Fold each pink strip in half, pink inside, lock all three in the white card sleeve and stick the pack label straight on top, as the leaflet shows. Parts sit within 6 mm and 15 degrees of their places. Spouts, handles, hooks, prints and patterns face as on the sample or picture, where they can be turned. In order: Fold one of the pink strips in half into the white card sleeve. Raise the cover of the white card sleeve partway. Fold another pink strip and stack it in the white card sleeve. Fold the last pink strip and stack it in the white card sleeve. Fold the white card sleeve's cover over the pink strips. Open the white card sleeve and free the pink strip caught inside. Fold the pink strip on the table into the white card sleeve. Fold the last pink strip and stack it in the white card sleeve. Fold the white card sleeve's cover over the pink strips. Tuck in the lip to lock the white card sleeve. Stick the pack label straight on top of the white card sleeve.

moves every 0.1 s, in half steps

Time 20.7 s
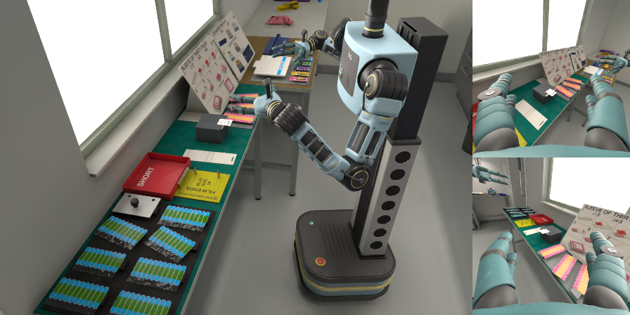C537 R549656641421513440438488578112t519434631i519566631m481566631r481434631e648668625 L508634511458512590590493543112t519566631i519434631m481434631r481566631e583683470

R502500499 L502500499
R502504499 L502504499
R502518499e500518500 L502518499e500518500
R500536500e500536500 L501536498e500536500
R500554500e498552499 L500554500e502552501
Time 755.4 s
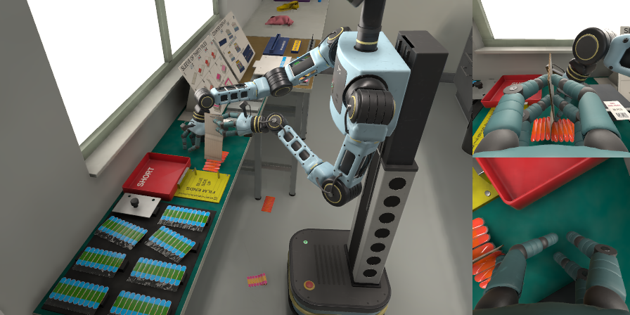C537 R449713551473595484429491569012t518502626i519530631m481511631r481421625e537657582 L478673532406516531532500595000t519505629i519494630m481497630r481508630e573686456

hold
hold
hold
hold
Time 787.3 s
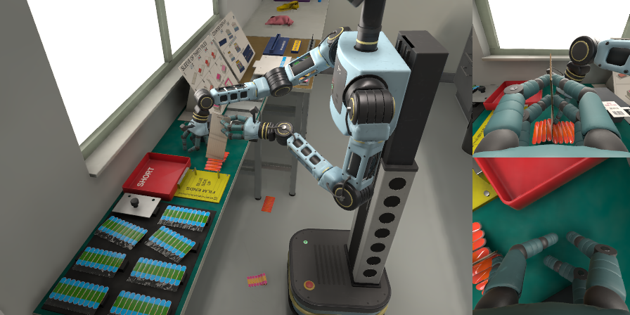C537 R449714551473595484429492569012t518502626i519530631m481496621r481417622e537657582 L483673530405502532532500595000t519506630i519495630m481497630r481508630e580687453

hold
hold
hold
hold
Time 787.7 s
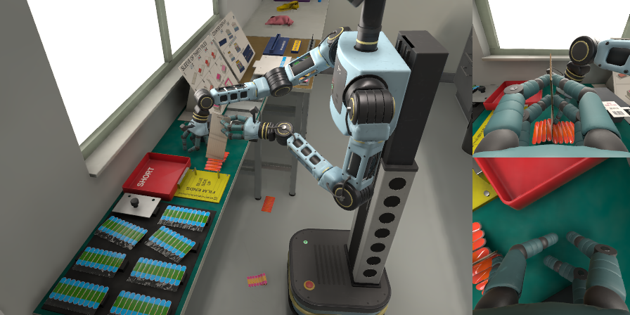C537 R449714551473595484429492569012t518502626i519530631m481496621r481417622e537657582 L483673530405502532532500595000t519506630i519495630m481497630r481508630e580687453

R502510499
R503504497
R505498497
R505494497
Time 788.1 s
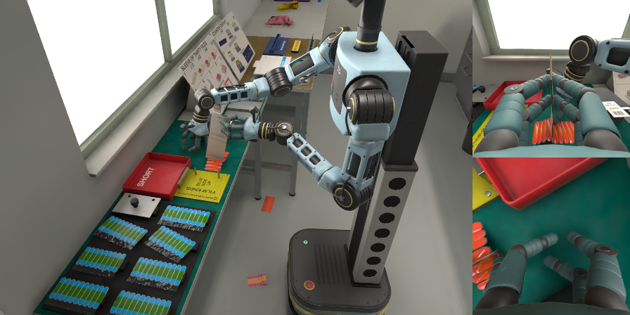C537 R449714551473595484429491569012t518502626i519530631m481496621r481418623e537657582 L483673530405502532532500595000t519506630i519495630m481497630r481508630e580687453

R503490497
R503488497
R503486497
R505486497r500505503
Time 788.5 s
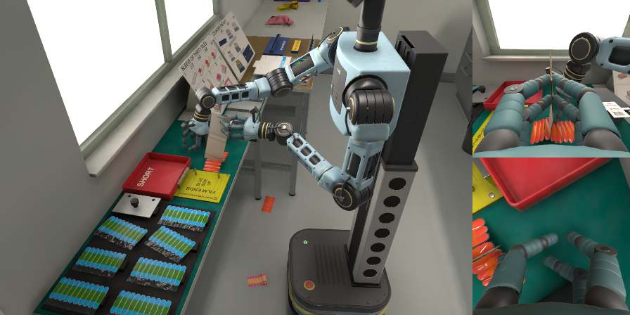C537 R450712550471595486429489569012t518502626i519530631m481496621r481424626e538658583 L483673530405502532532499595000t519506630i519495630m481497630r481508630e581687453

R507486498
R508488500r500502501
R511492499499504502500e504502514
R515496498500506500500
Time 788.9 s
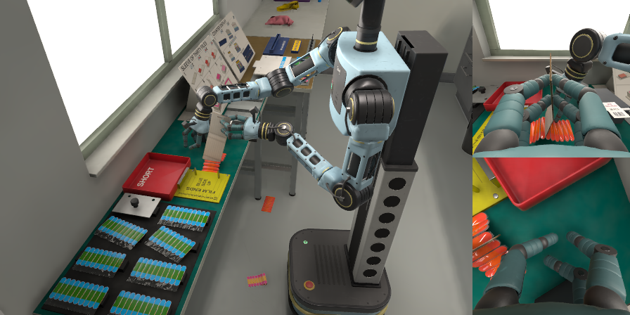C537 R451710550470594487429488570012t518502626i519530631m481496621r481427628e539659585 L483673530405501532532500595000t519505629i519495630m481497630r481508630e581687453

R519498499500510500500
R521500500500510500500
R521498500500510500500
R520500498500510500500
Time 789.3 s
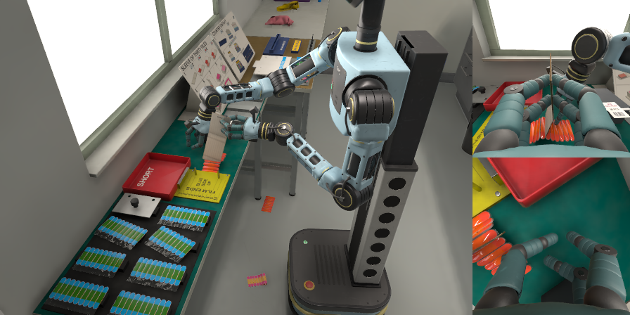C537 R454710550469594488433487574012t518502626i519530631m481496621r481428628e541661587 L483673530405501532532499595000t519505629i519495630m481497630r481508630e581687453

R520500498500510500500
R520500498500510500500
R515504498
R509506499500504500500
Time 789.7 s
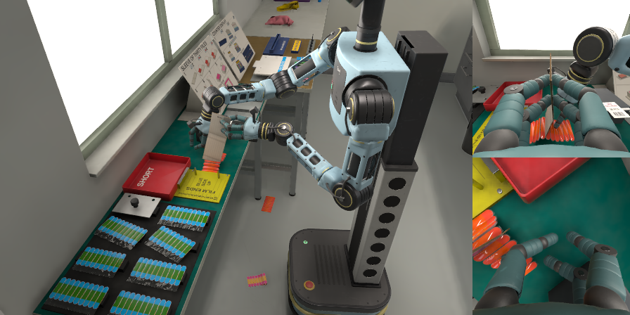C537 R456710550469594490438487577012t518502626i519530631m481496621r481428628e543663588 L483673530405501532532499595000t519505629i519495630m481497630r481508630e581687453

R505510497
R503510497
R502510499
R502510501
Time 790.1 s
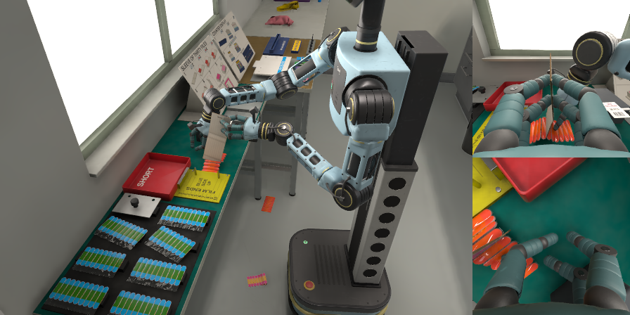C537 R457712550469594490438488578012t518502626i519530631m481496621r481427628e543663588 L483673530405501532532499595000t519505629i519495630m481497630r481508630e581687453

R501512502
R501514502
R499516502
R499518502
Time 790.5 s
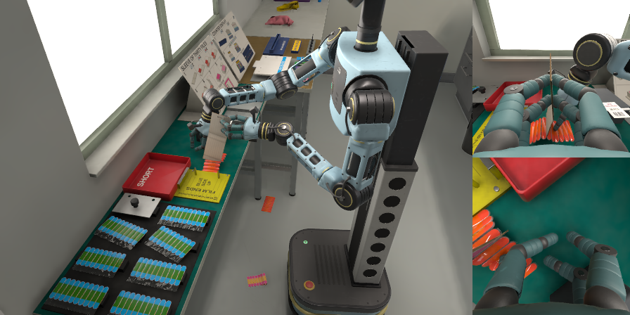C537 R456712550470595489438489578012t518502626i519530631m481496621r481425627e543663588 L483673530405501532532499595000t519505629i519495630m481497630r481508630e581687453

R499520502
R501522502
R501524502
R502524501
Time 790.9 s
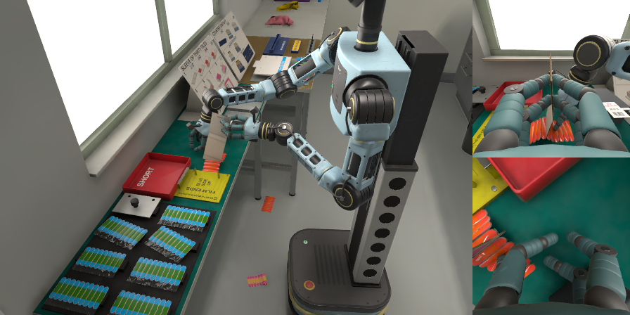C537 R456713551471595487438491578012t518502626i519530631m481496621r481423625e542663587 L483673530405501532532499595000t519505629i519495630m481497630r481508630e581687453

R502524501
hold
hold
hold
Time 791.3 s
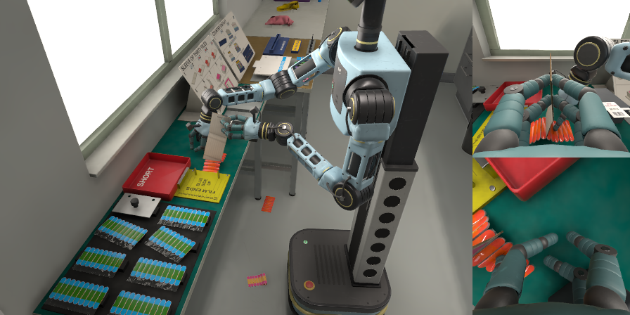C537 R456714551472595486438493578012t518502626i519530631m481496621r481421624e542662587 L483673530405501532532500595000t519505629i519495630m481497630r481508630e581687453

hold
hold
hold
hold
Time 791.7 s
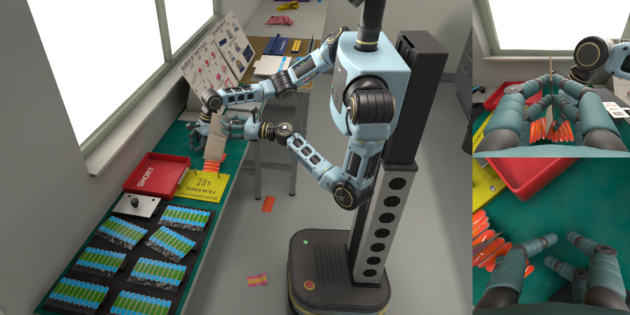C537 R456714551472595486438493578012t518502626i519530631m481496621r481421624e542662587 L483673530405501532532500595000t519505629i519495630m481497630r481508630e581687453

hold
hold
hold
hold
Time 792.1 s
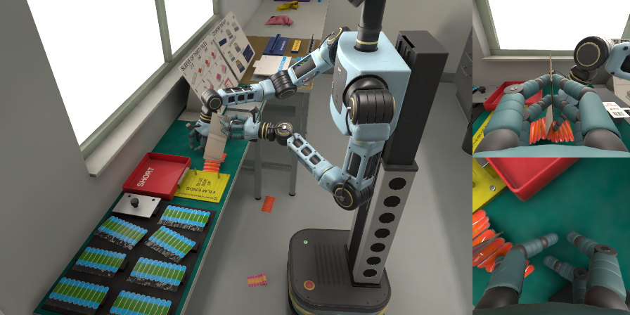C537 R456714551472595486438493578012t518502626i519530631m481496621r481421624e542662587 L483673530405501532532500595000t519505629i519495630m481497630r481508630e581687453

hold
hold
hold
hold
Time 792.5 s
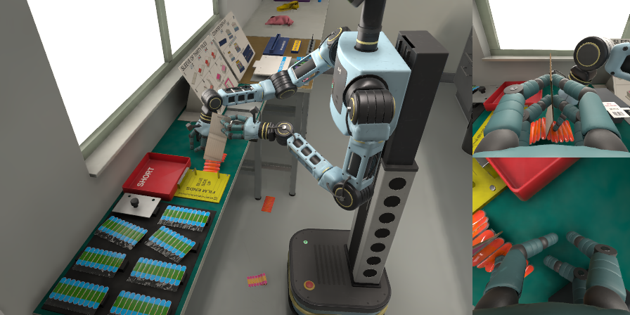C537 R456714551472595486438493578012t518502626i519530631m481496621r481420624e542662587 L483673530405501532532499595000t519505629i519495630m481497630r481508630e581687453

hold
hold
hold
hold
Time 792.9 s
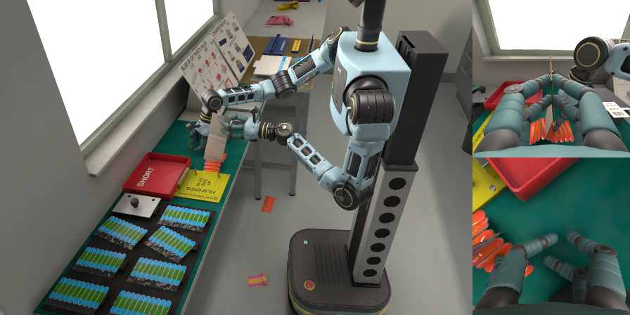C537 R456714551472595486438493578012t518502626i519530631m481496621r481420624e542662587 L483673530405501532532499595000t519506629i519495630m481497630r481508630e581687453

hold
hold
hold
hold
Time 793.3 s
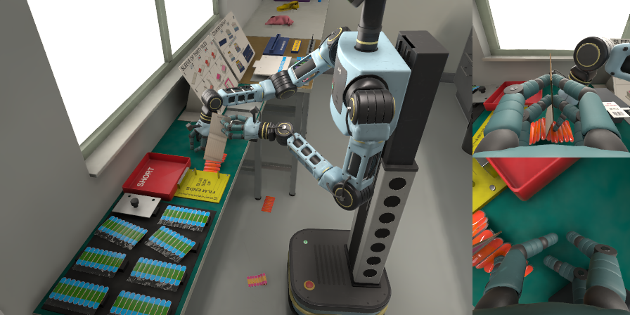C537 R456714551472595487438492578012t518502626i519530631m481496621r481419623e542663587 L483673530405502532532499595000t519506629i519495630m481497630r481508630e580687453

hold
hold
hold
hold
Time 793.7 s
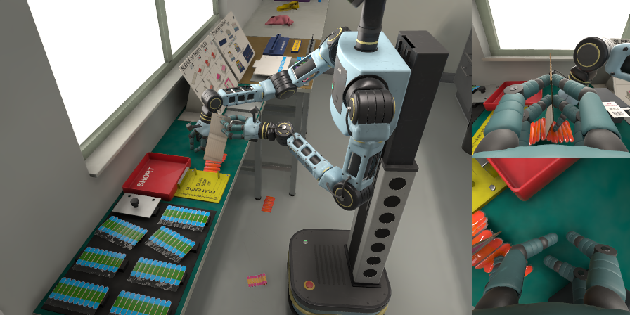C537 R456714551472595487438492578012t518502626i519530631m481496621r481419623e542663587 L483673530405502532532499595000t519506629i519494630m481497630r481508630e580687453

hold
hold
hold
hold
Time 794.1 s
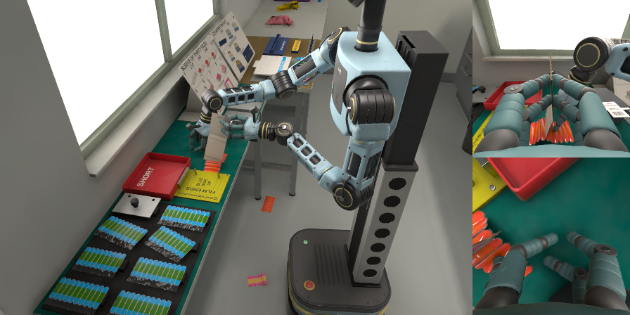C537 R456714551471595487438492578012t518502626i519530631m481496621r481418623e542663587 L483673530405502532532499595000t519506629i519494630m481497630r481508630e580687453

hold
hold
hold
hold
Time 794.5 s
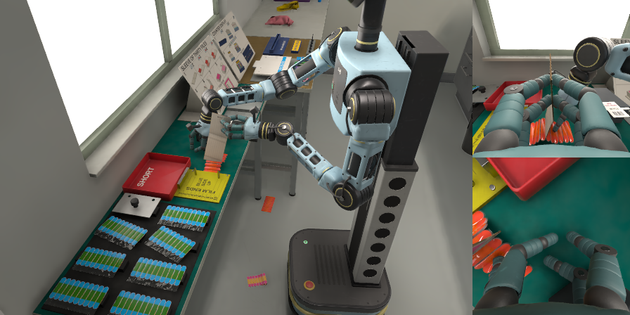C537 R456714551471595487438492578012t518502626i519530631m481496621r481418622e542663587 L483673530405502532532499595000t519506629i519494630m481497630r481508630e580687453

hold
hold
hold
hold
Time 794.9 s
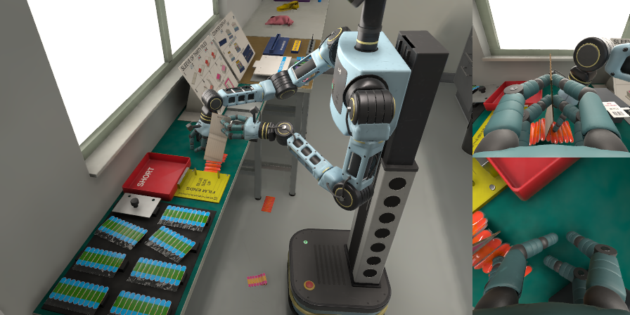C537 R456714551471595487438492578012t518502626i519530631m481496621r481418622e542663587 L483673530405502532532499595000t519506629i519494630m481497630r481508630e580687453

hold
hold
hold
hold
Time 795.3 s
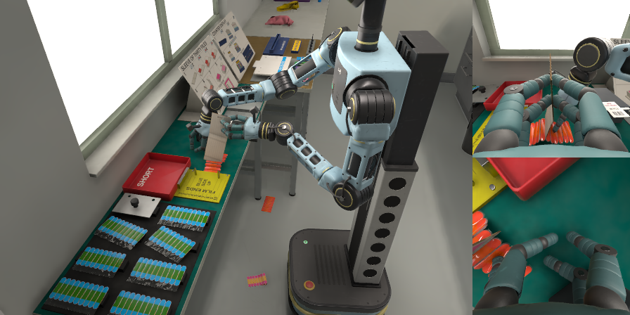C537 R456714551471595487438492578012t518502626i519530631m481496621r481417622e542663587 L483673530405502532532499595000t519506629i519494630m481497630r481508630e580687453

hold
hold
L500498500
L500496500
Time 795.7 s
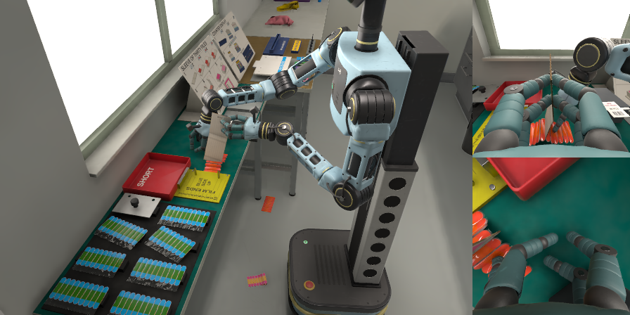C537 R456714551471595487438492578012t518502626i519530631m481496621r481417622e542663587 L483673530405502532532499595000t519506629i519494630m481497630r481508630e580687453

L500494500
L500492500
hold
L501494498
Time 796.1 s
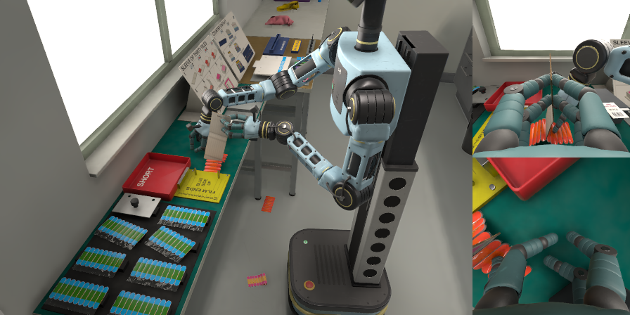C537 R456714551471595487438492578012t518502626i519530631m481496621r481417622e542663587 L483672530405502532532500595000t519506629i519494630m481497630r481508630e580687453

L501494498
L501494498
L500494500
L500492500
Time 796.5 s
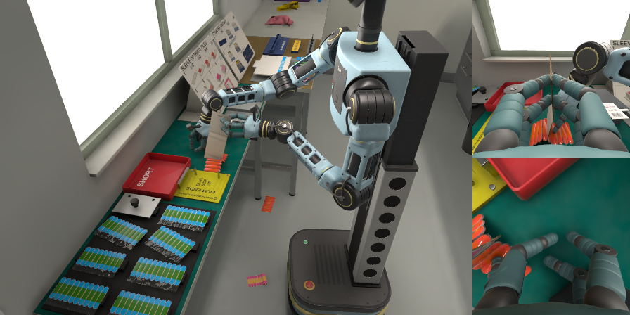C537 R456714551471595487438492578012t518502626i519530631m481496621r481417622e542663587 L484671530405502532532499595000t519506629i519495630m481497630r481508630e580687453

hold
L498492499
hold
L501494498
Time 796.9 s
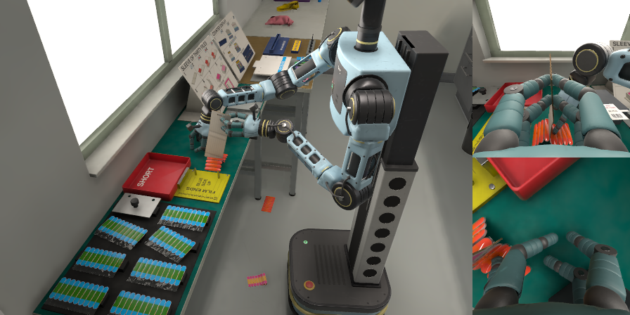C537 R456714551471595487438492578012t518502626i519530631m481496621r481416621e542663587 L483670530405502532532500595000t519506629i519495630m481497630r481508630e580687453

hold
hold
hold
hold
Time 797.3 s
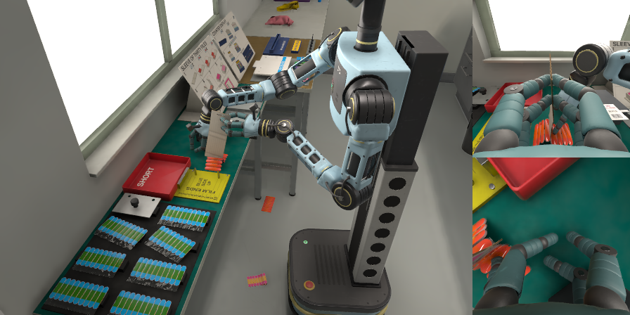C537 R456714551471595487438492578012t518502626i519530631m481496621r481416621e542663587 L483670530405502532532500595000t519506630i519495630m481497630r481508630e580687453

hold
hold
hold
hold
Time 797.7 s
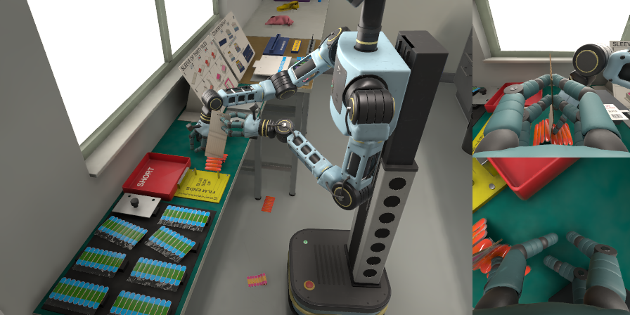C537 R456714551471595487438492578012t518502626i519530631m481496621r481416621e542663587 L483670530405502532532500595000t519506630i519495630m481497630r481508630e580687453

hold
hold
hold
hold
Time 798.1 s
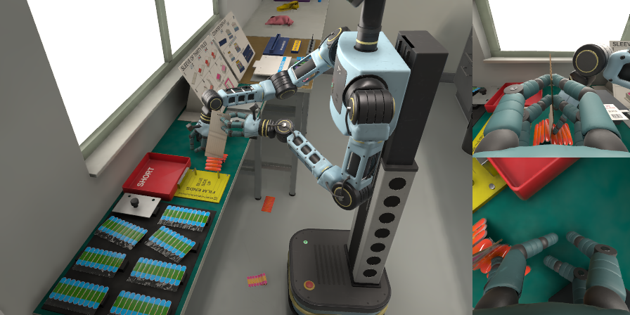C537 R456714551471595487438492578012t518502626i519530631m481496621r481416621e542663587 L483670530405502532532500595000t519506630i519495630m481497630r481508630e580687453

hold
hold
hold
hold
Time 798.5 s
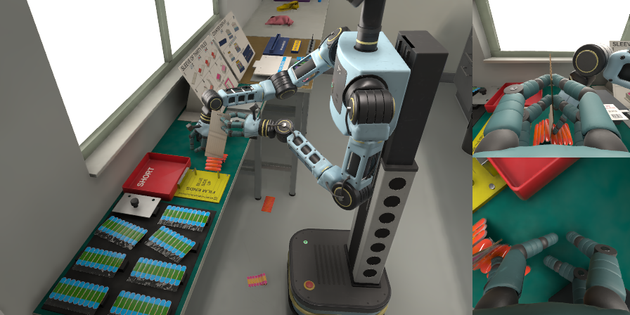C537 R456714551471595487438492578012t518502626i519530631m481496621r481416621e542663587 L483670530405502532532500595000t519506630i519495630m481497630r481508630e580687453

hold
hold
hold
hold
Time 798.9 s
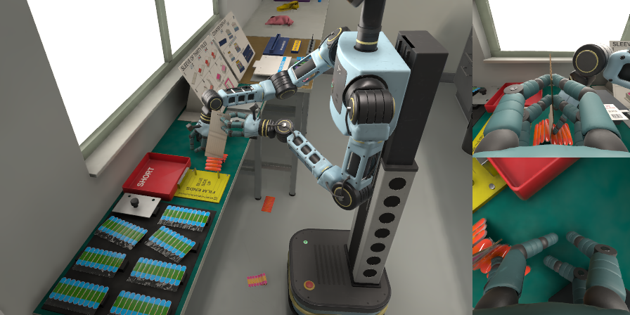C537 R456714551471595487438492578012t518502626i519530631m481496621r481416621e542663587 L483670530405502532532500595000t519506630i519495630m481497630r481508630e580687453

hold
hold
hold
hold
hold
